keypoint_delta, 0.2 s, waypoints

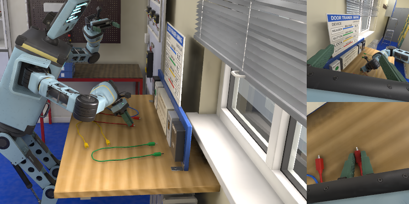R -91 746 1699, 55 82 -16, -25 -2 -97, 16. L -237 320 2039, 57 7 -82, -82 15 -56, 110. Base. Camera 764, 1 35 94, 100 -4 0

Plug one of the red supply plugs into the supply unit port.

R500491499497499483504500514 L500500500 B500500500
